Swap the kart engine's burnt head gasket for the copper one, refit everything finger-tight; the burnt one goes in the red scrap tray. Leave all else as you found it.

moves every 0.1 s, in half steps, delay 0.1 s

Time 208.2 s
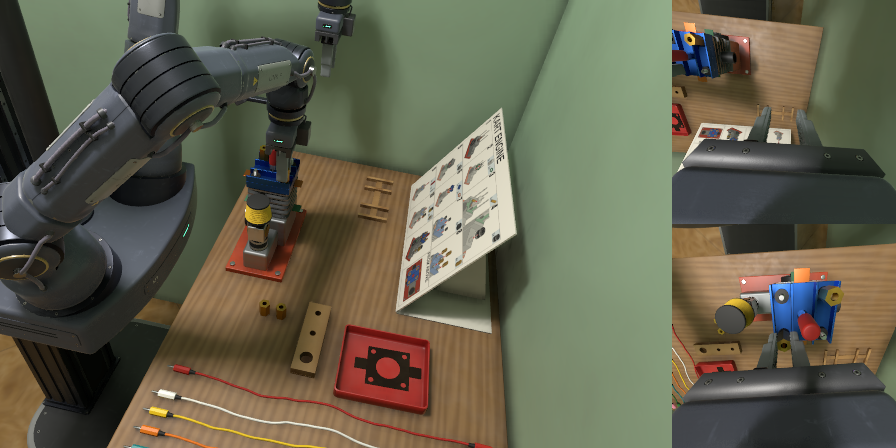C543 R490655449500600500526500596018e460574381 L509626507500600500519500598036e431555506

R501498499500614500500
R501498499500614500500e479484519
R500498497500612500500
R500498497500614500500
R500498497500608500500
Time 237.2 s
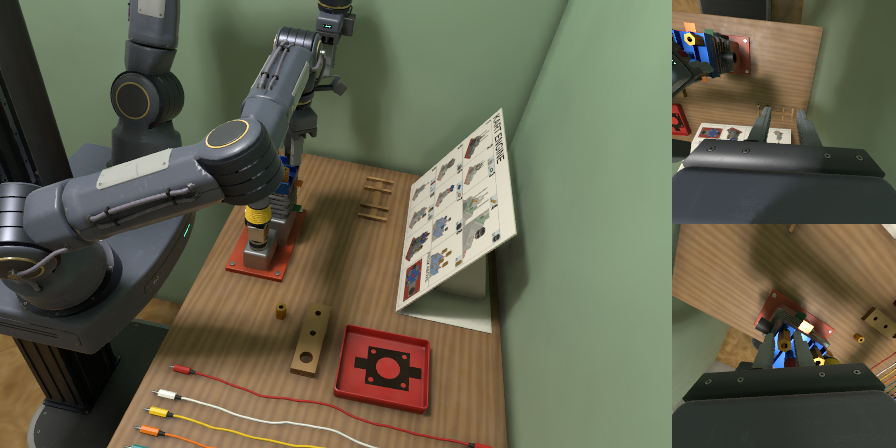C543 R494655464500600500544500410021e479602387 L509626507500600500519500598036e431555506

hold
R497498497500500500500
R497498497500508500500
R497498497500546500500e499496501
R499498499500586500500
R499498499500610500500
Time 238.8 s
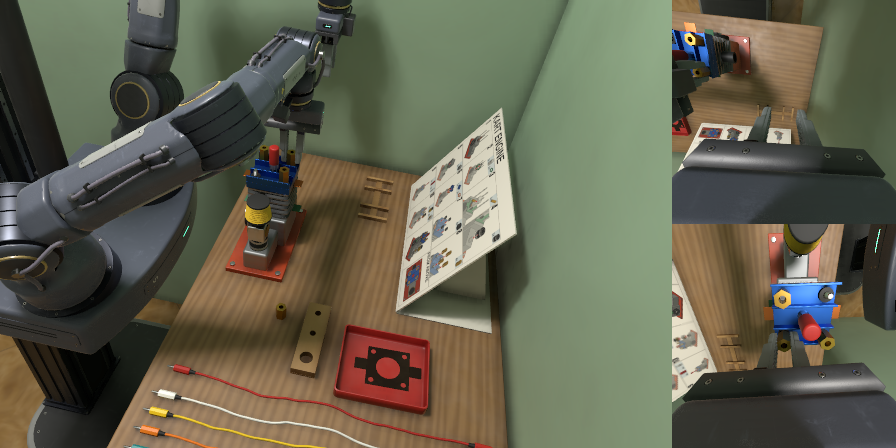C543 R493655463500600500402500522018e472590388 L509626507500600500519500598036e431555506

R501498501500616500500
R501498501500614500500e485480510
R501498501501616499500
R501498501501616499500
R501498501500618500500e481480512
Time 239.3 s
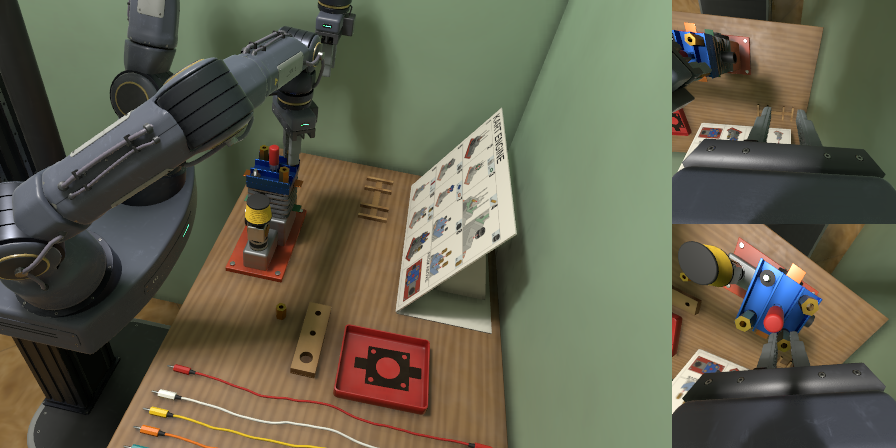C543 R493655463500600500469500595018e468584390 L509626507500600500519500598036e431555506

R503498500500614500500
R503498500500614500500
R501498499499614499500e481480515
R501498499499614499500
R501498499499614499500
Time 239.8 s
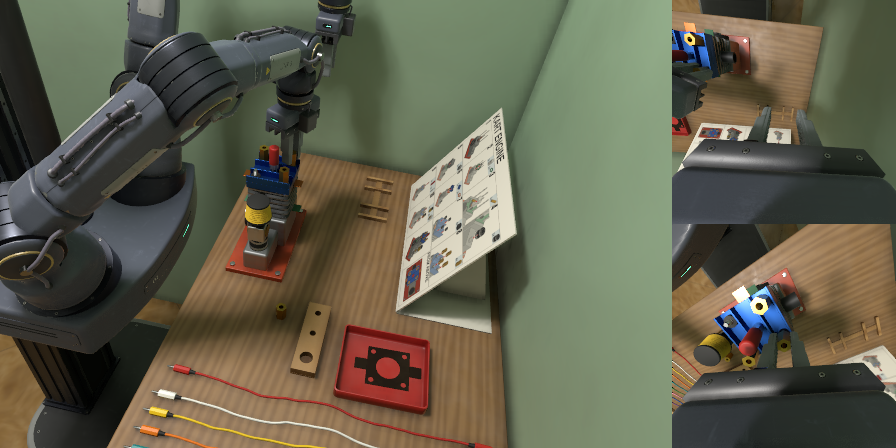C543 R493655464499600500565500576018e463578394 L509626507500600500519500598036e431555506

R501498499499614499500
R500498497499614499500e478486518
R500498497499608499500
R500498497499568499500
R500498497499528499500
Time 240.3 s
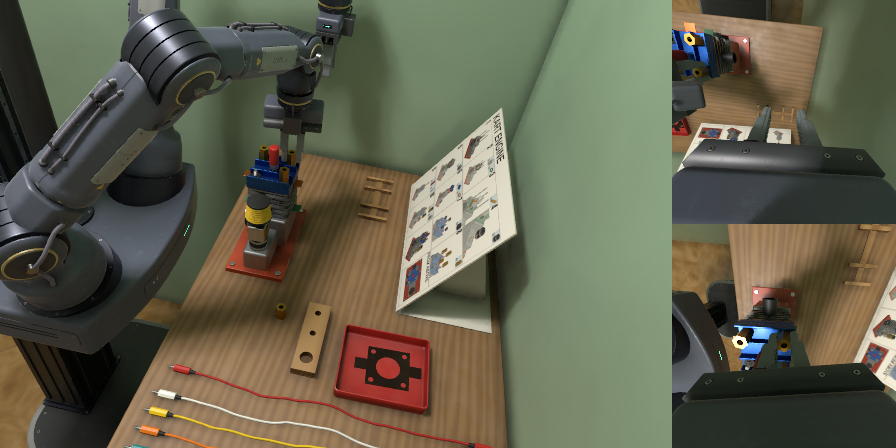C543 R493655464500600500599500489018e457574398 L509626507500600500519500598036e431556506

R500498497499506499500
hold
hold
R500498497499500499515
R500498497499500499509
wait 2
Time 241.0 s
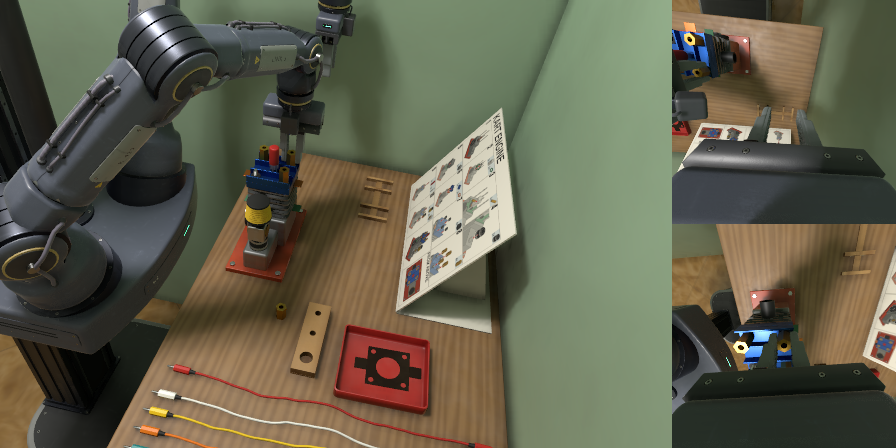C543 R493655464500600500599500483018e456573399 L509626507500600500519500598036e431556506

hold
R496498499500498500500
R497498497500492500500
R497498497500454500500
R497500497500414500500
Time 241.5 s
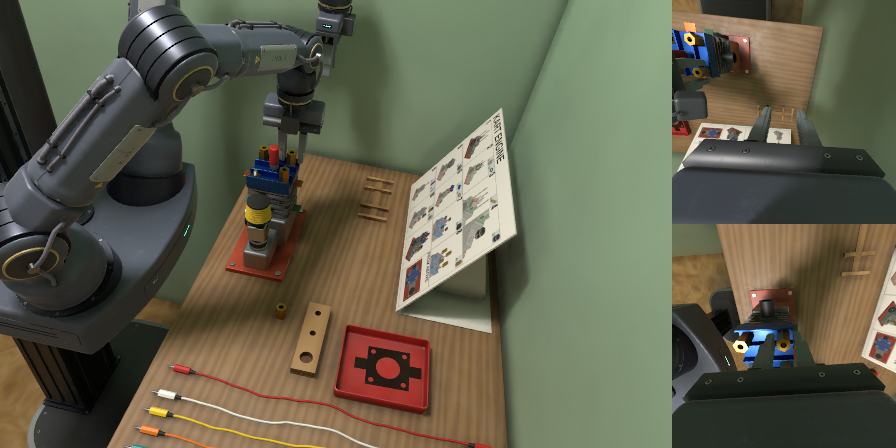C543 R494655464500600500599500485027e456573398 L509626507500600500519500598036e431556506

R497500500500392500500e528520482
R497498500500386500500
R499498499500390500500
R497500497500390500500
R497500497500386500500e525524485
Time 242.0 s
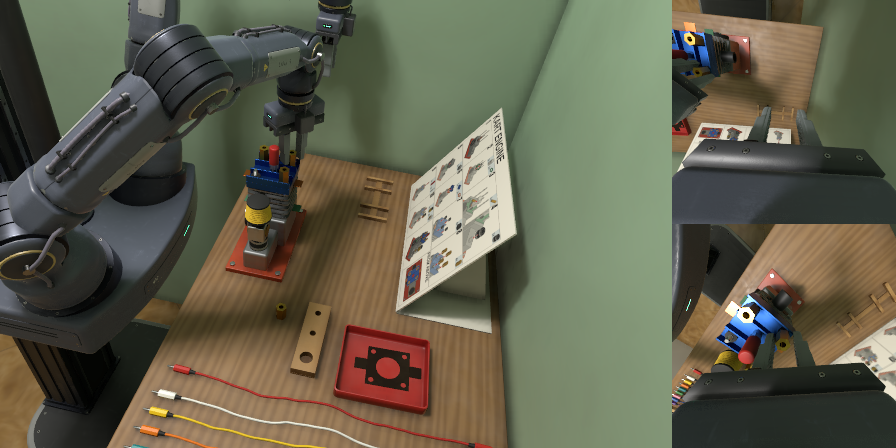C543 R494655464500600500574500567027e461577395 L509626507500600500519500598036e431555506

R496498499500386500500
R499498499500388500500
R499498499500386500500e521524489
R497500497500388500500
R499500499500388500500
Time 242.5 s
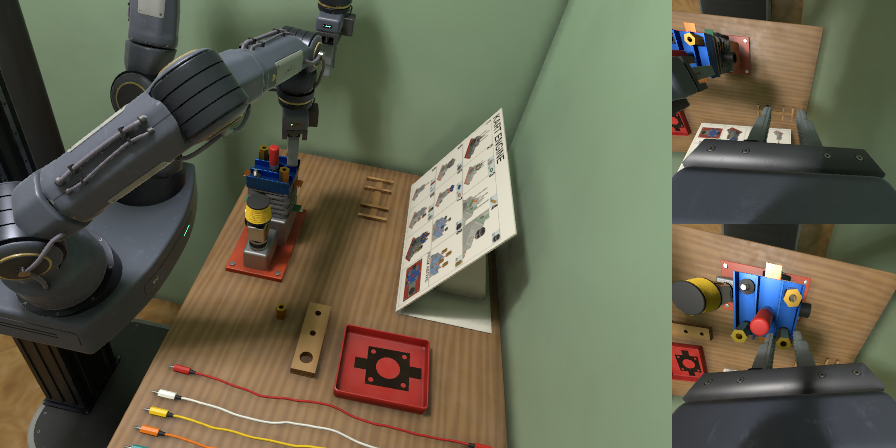C543 R494655464500600500482500598027e467583391 L509626507500600500519500598036e431555506

R496498499500388500500e521526492
R497498500500386500500
R499498499500388500500
R499500499500388500500e517526494
R497500497500388500500
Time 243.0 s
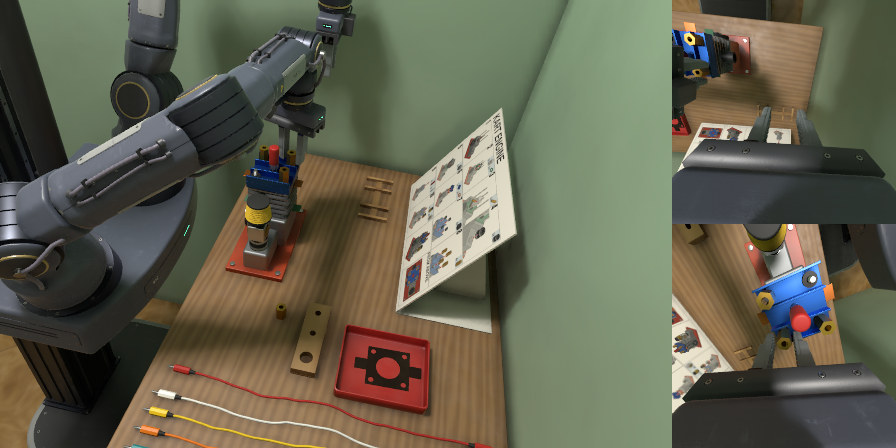C543 R494655464500600500407500537027e472589389 L509626507500600500519500598036e431555506

R497500497500386500500
R497498497501388499500e515524495
R497498500501386499500
R499498499500388500500
R499498499499388499500e511524500
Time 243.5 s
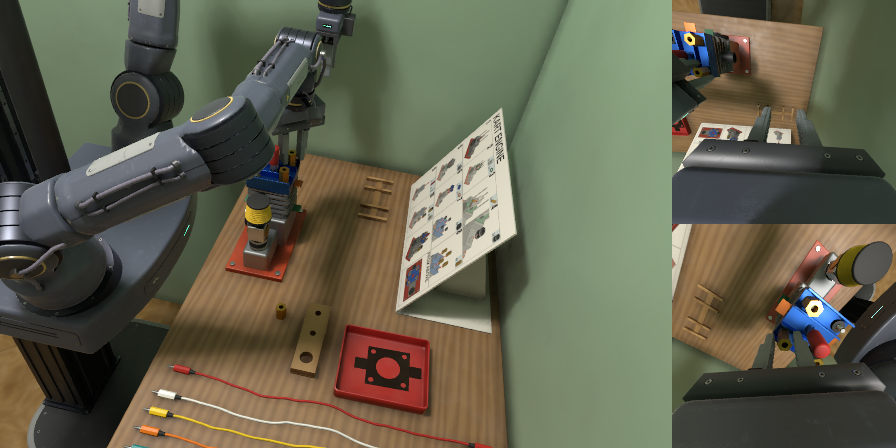C543 R494655464500600500419500442027e476595387 L509626507500600500519500598036e431555506

R497500497500388500500
R497500497500388500500
R499498499500388500500e510522498
R497498500501394499500
R499500499501432499500
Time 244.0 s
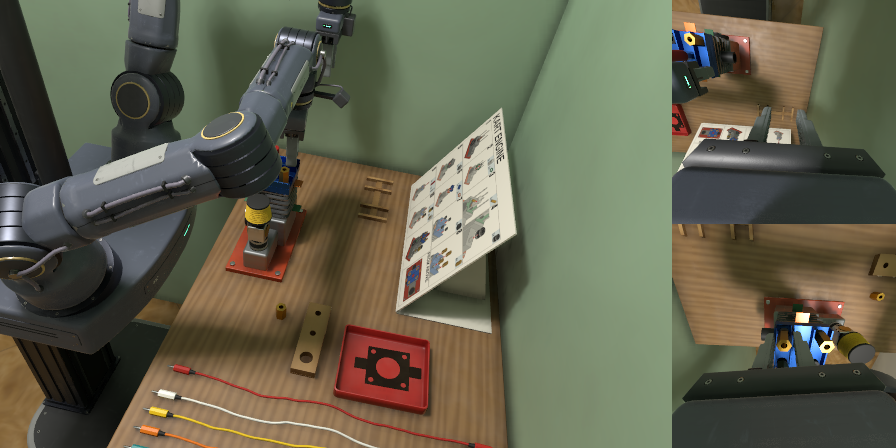C543 R494655464500600500506500400027e478600387 L509626507500600500519500598036e431555506

R497498497500472500500
hold
R497498500
R497498500501500499474
hold
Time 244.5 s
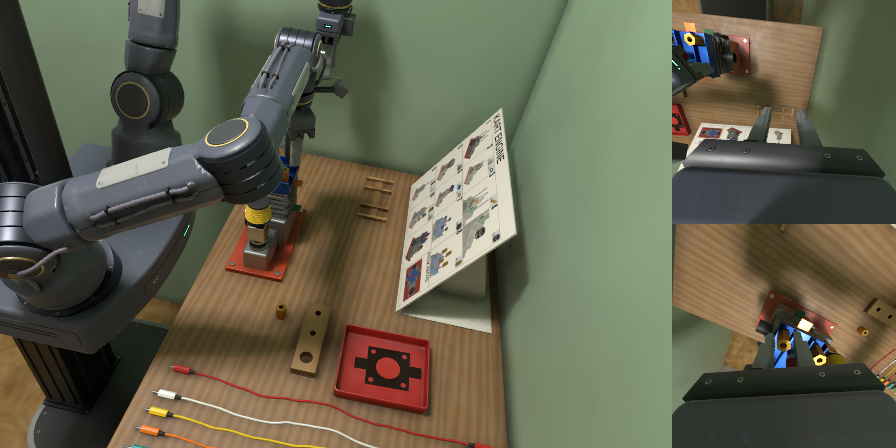C543 R494655464500600500536500407027e479602387 L509626507500600500519500598036e431555506

hold
hold
hold
hold
R499500499500508500500
R499500499500546500500e499498501
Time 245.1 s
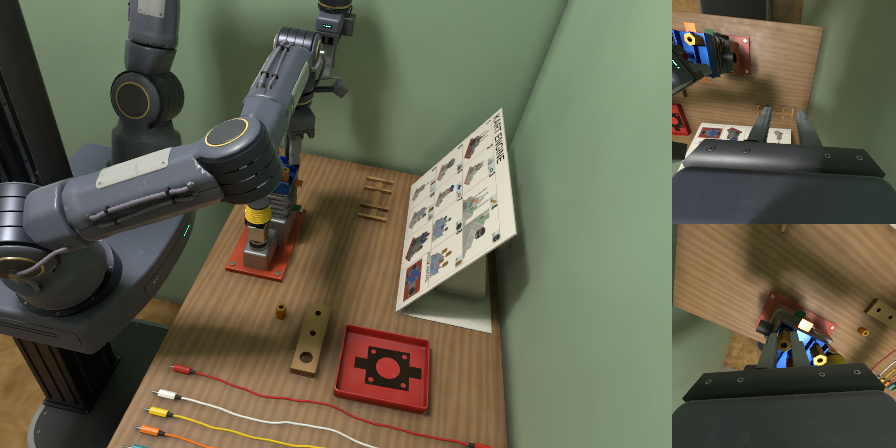C543 R494655464500600500535500406018e479602387 L509626507500600500519500598036e431555506

R499500499500586500500
R499500499500608500500
R499500499500614500500e492482503
R497500500500612500500
R497500500500614500500
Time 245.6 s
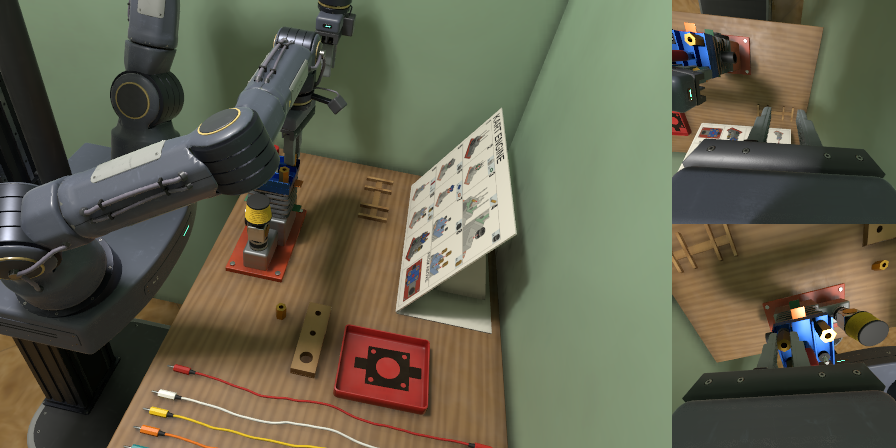C543 R494655463500600500457500410018e477598387 L509626507500600500519500598036e431555506

R497500500500614500500e489480503
R497500500500614500500
R499500501500612500500
R499500501500612500500e489482506
R499500501500614500500
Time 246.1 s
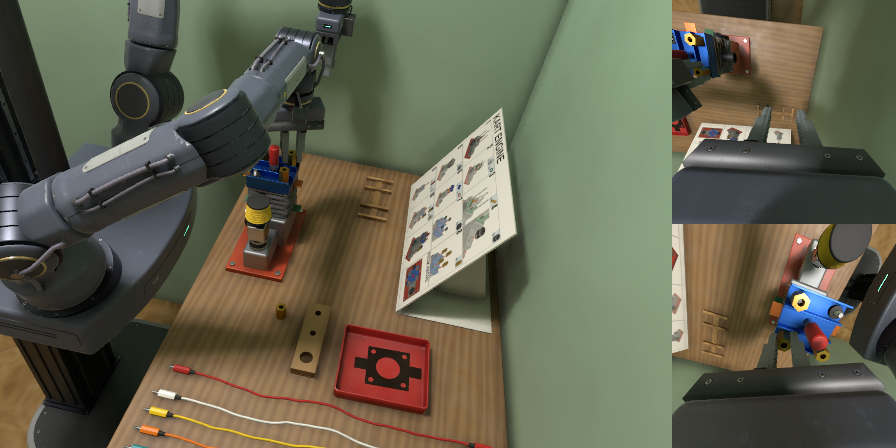C543 R493655463500600500401500487018e474592388 L509626507500600500519500598036e431555506

R499500501500612500500
R500500500501614499500
R501500501501614499500e485480508
R501500501500614500500
R501500501501614499500
